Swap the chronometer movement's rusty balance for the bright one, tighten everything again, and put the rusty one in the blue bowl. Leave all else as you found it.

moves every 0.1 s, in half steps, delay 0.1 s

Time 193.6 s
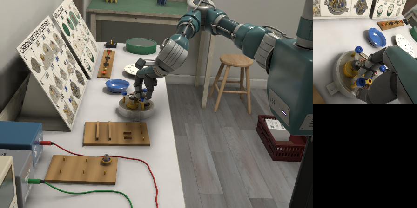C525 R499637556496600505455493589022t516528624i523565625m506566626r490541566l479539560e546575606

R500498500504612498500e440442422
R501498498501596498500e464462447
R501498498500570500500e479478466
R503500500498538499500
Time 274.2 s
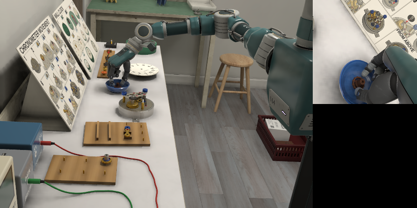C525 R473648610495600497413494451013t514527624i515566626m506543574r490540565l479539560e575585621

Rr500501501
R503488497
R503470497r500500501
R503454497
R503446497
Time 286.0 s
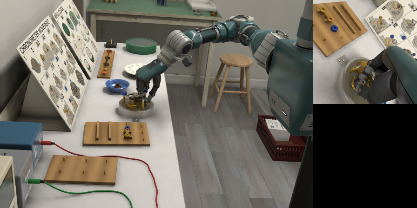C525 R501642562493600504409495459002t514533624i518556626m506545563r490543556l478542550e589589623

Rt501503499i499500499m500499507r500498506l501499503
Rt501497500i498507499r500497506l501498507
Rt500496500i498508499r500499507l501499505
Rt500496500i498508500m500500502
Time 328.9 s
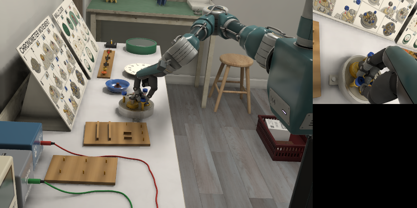C525 R499638557494600504417493556002t508537622i525558625m506550623r490543556l478542551e558580614

R498500490503618500500e399456412
R497500492503618500500e422434416
R495498493503612500500e445428426
R494496495502594501500e465452446
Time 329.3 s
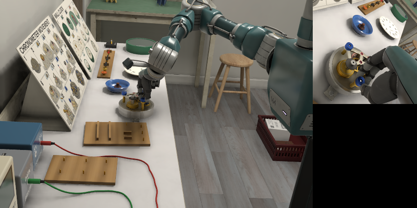C525 R500638556499600507485493599001t508538622i525558625m506550623r490543556l478542551e537571597

R494498498502568501500t505505499i498495498m500498499e479472463
R494498498502536501500t501501500i500498500m500499500
Rt500499500i500501500m500501500
Rt501498500i500501500m500501500
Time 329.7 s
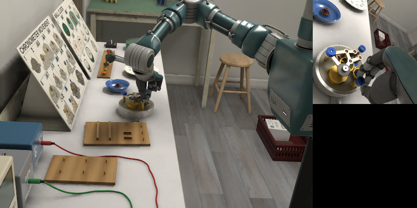C525 R500638555503600508534492594002t507538622i525559626m506551624r490543556l478542551e532564589

Rt501497500i500502499m500502499
Rt501497500i500502499m500502499
Rt503493501i499506500m500509500r500499502l500499501
R497498500t505492502i499505500m501513501r500496504l501497503
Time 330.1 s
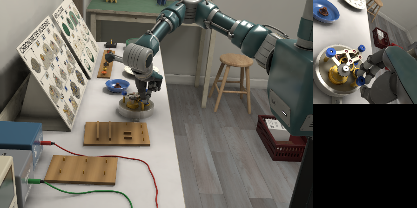C525 R499638555503600508535492593008t507534622i525561625m506554623r490543556l478542551e532564588

Rt506495502i499503500m501513501r500499505l500499504
Rt504499501m501506501r500499503l500499503
R504498498500500500500t503501501m500500501r500501504l501499505
Rr500500504
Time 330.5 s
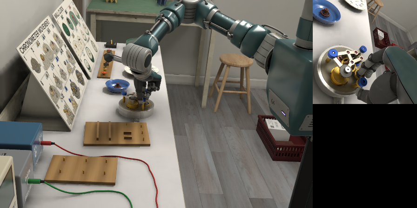C525 R498638556503600508534492594024t513527624i524565625m507568624r490541560l478540554e532564589

Rm500498500l501500504
Rr500500502
Rm500499500
Rr500499501
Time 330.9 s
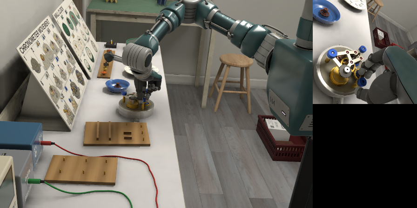C525 R499638556503600508535492593022t515528624i524565625m507566625r490541565l479539559e532564589

R503498497500482500500
R503496497500456500500r500499501
R504494498500426500500e524486524
R506494500500402500500
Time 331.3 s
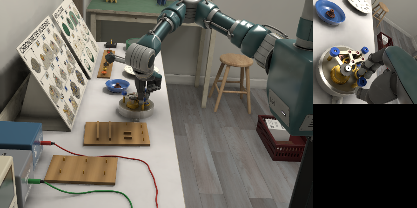C525 R498638555502600508522492597022t515528624i524565625m507565625r490540566l479539560e533564590

R504494498500388500500
R503496497500382500500
R503498497500382500500e598554595
R503500497500382500500e622590603
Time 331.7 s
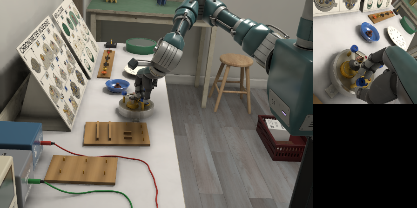C525 R499637555496600507450492586022t515528624i524565625m507565625r490540566l479539560e544563601

R503498500500386500500
R503498503500390500500
R503498500500396500500
R503500500497404500500
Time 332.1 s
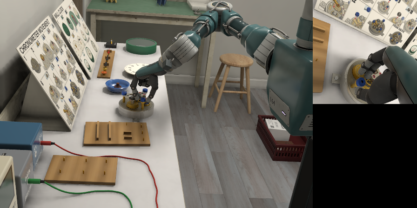C525 R499637555494600503403493524022t515528624i524565625m507565625r490540566l479539560e568579618

R500498500497412500500
R500498500497416500500
R500498500497420500500
R500500500497422500500
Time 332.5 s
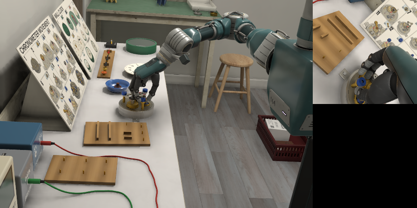C525 R499637555494600499408494461022t515528624i524565625m507565625r490540566l479539560e583587622

R500500500498420499500
R500498500498418499500
R501498498498414499500
R501498498498406499500
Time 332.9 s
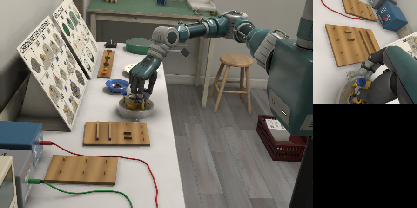C525 R499637555496600495443494418022t515528624i524565625m507565625r490540566l479539560e581585622

R500498497498398499500
R500498497498390499500e399464460
R500500497498384499500
R500500497500382500500
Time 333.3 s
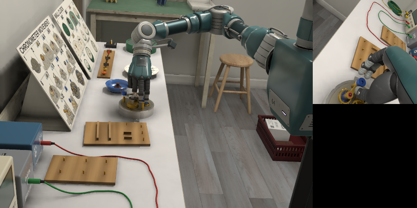C525 R499637555501600493508493401022t515528624i524565625m507565625r490540566l479539560e564580617

R503504497501382498500e397480432
R504502498501382498500
R504500498503382497500e415482427
R504502498503398497500e436480437
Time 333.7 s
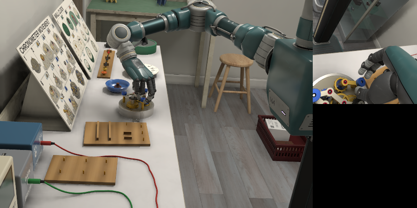C525 R498638555505600495578492438022t515528624i524565625m507565625r490540566l479539560e544575604

R501502498503418500500
R502500501503450500500
hold
hold
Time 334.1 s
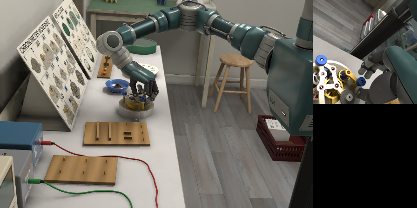C525 R499638555508600499599492491022t515528624i524565625m507565625r490540566l479539560e535572595

Rt500502500i500499500m500499500
Rt500505500i500496500m500495500
Rt500505500i500496500
Rt500500499i500496500m500495500
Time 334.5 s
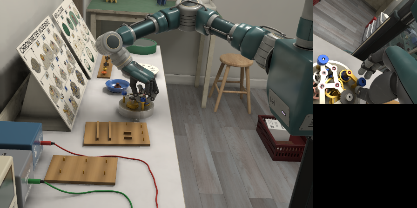C525 R499638555508600500599492492019t515530625i524564625m507563625r490540566l479539560e534572594

Rt500499499i500496500m500495500
Rt500499500i500496500m500495500
Ri500495500m500499500
Ri500495500
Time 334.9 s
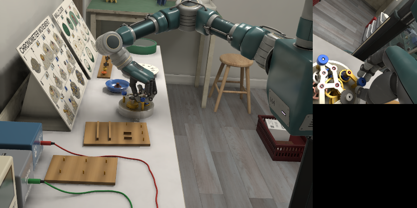C525 R499638555508600500599492492014t515529624i524559625m507558626r490540566l479539560e534572594

Rt500502500i500499500m500498500
Rt501508498i499498498m499495498r500500499l500500499
Rt501512497i498496498m499493497r500500497l500500497
hold
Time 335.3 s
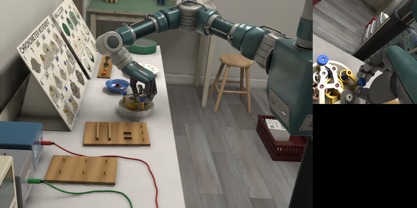C525 R499638555508600500599492492012t515530625i524557625m506557626r490540566l479539560e534572594

Rt501509498r500500497l501500497
R504498498500520500500i499495498r500500497
R504500498500546503500t500509498l501501498
R503500500500578503500m500495498r500500497l500500498e537508540
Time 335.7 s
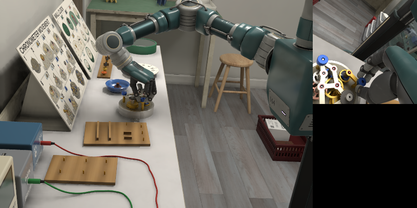C525 R499638555508600500599492488010t516531624i523557625m506556625r491540562l479539556e535573595

R503500500502600501500
R503500500500614500500t500510497r500500497l500500498e574510564
R503500500499618502500t500511496i499494498m500494497l500501498
R504500498499618502500t500513496m500493497r499501498
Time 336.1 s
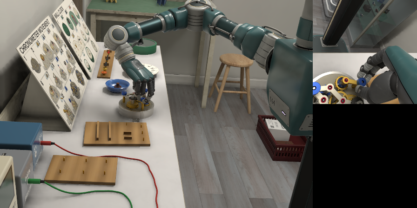C525 R499638555506600496572493431010t515531625i523557625m506556625r491540559l479539554e545574605

R504500498500618503500l500501499
R506500500500616503500r500501499l500501499
R506500500500614503500t501513496r500502499
R504500498500604503500m499492496l500501499
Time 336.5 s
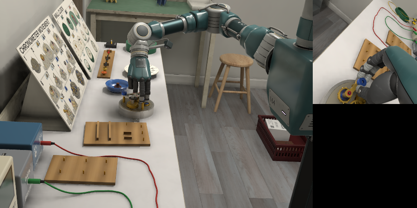C525 R498638555500600493499493400010t514532624i523556625m506557626r490541557l479541552e566580618

R504500498500592503500t506512497
R504500498500584503500
R505498497500582500500t511511497i499493497r500501499
R508498494500580500500
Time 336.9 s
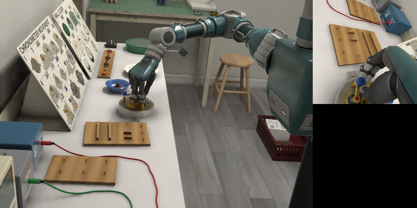C525 R498638556495600495437493423006t507535623i524557625m506554624r490542556l478542551e581586622

R509500492502578501500t514507498i498490496m500497498
R511500491502580501500t509508499i498492498m500496499
R508500491502582501500
R505500491502586501500
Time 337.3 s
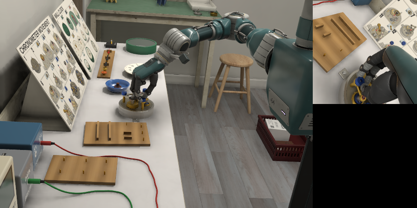C525 R498638556493600498406493468002t507538622i524558625m506552623r490543555l478542551e583586622

R505500491502596501500
R504500490502606501500e381462460
R502500489502612501500e362456439
R502500489502616501500e361456422
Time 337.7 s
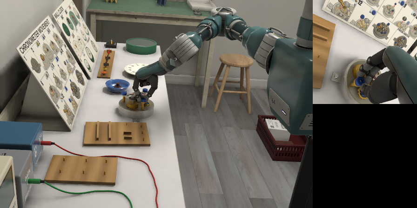C525 R499638557493600502406493533002t507538622i524558626m506552624r490543555l478542551e567581618

R501500490502618501500e376468417
R501500490503618500500e395466414
R499500492503616500500e416452414
R497500495503614500500e436444421
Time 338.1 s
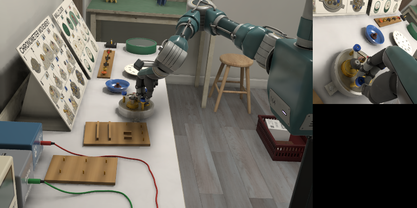C525 R499638556497600506460493591002t507538622i524558626m506552624r490543555l478542551e542574602

R495498496503600500500e459460443
R495498496503578500500t507506498i498492497m500497498e473472458
R494500498500546500500t503502499i499497499m500499499
Rt500499500i500501500m500501500e495488488
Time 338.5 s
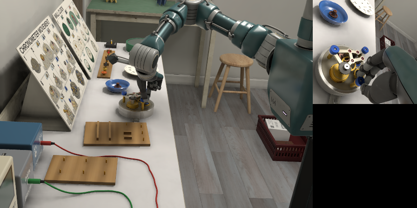C525 R500638555502600508527492596002t507538622i524558626m506552624r490543555l478542551e532565590

Ri500501500m500501500
Rt501498500i500502500m500502500
R498498499t502498500i500502500m500502500
Rt503494501i500505500m500506500r500500501l500500501
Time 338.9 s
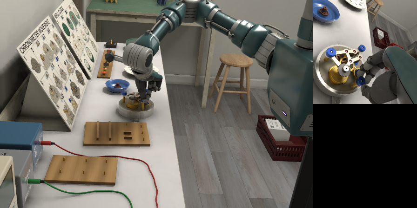C525 R499638555503600507535492593006t506537622i525560626m506554624r490543555l478542551e532563588

Rt506491502i500505500m500511501r500498504l500498504
Rt508491502m501511501r500497505l500499503
Rt506496501i499501499m501506500r500498506l501498505
Rt503501500m500501500l500500503
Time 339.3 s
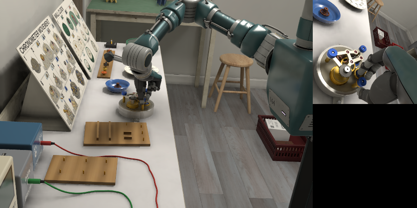C525 R499638555503600507535492594023t512528624i524565626m506565625r490541559l478541554e532563589

Rm500498500l500500503
Rt500501500r500500502l500500502
Rr500500502
Rr500500502
Rr500500502l501500501
R501498498502490501500
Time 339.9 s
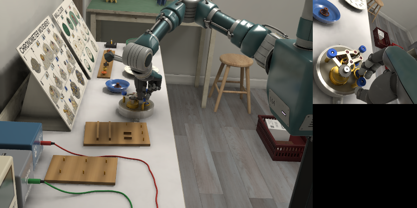C525 R499638555503600507534492594022t515528624i524565625m506565625r490540565l478540558e532563589

R503498497502466501500l500499501
R504496498500436500500
R506494500501408498500
R504494501500390500500e554492554
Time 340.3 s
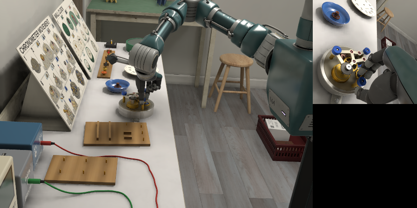C525 R499638555501600508513492599022t515528624i523565625m506565625r490540566l478539559e534563590

R503496497500384500500
R502498494498382499500e590552594
R501500496500382500500e616592608
R502500504500384500500
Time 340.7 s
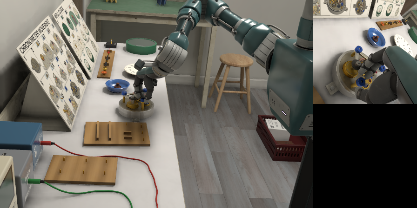C525 R499637555496600506438493578022t515528624i523565625m506565625r490540566l478539560e547565604

R503498503500388500500
R503496500499394502500
R501498498499402502500
R500498500497410500500
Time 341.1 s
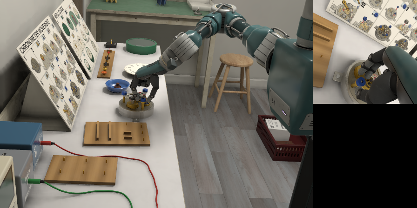C525 R499637555494600502401493511022t515528624i523565625m506565625r490540566l478539560e572581620

R500500500498414499500
R500500500497418500500
R500498500497422500500
R500498500497422500500
